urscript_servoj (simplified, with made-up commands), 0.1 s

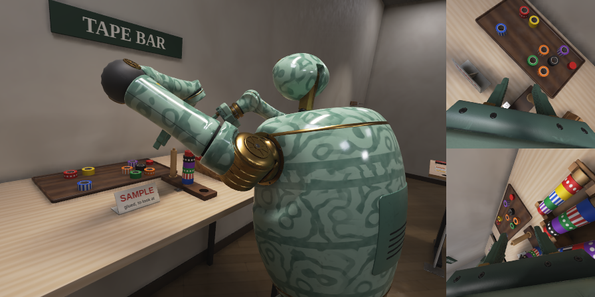R joints 105 31 -64 109 -126 82 80, 578 -1 187, 44 61 -66, -23 -63 -74, 56. L joints 145 41 -110 115 -129 118 71, 539 240 157, 35 34 -87, 69 -73 -1, 50. Torso joints 169. Base. Camera -224 604 345, 74 -63 -22, -63 -77 8
right: servoj([1.8267, 0.5411, -1.1203, 1.9003, -2.2060, 1.4250, 1.3938])
right: rq_move(125)
left: servoj([2.5295, 0.7169, -1.9158, 2.0077, -2.2504, 2.0523, 1.2451])
left: rq_move(140)
set_torso([0.169])
set_base([0.000, 0.000, 0.0000])

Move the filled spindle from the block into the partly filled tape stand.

right: servoj([1.9235, 0.4763, -1.2205, 2.0684, -2.3543, 1.4526, 1.3621])
left: servoj([2.4872, 0.7778, -1.9769, 1.9011, -2.3069, 1.9798, 1.1685])
set_base([0.000, 0.000, -0.0003])
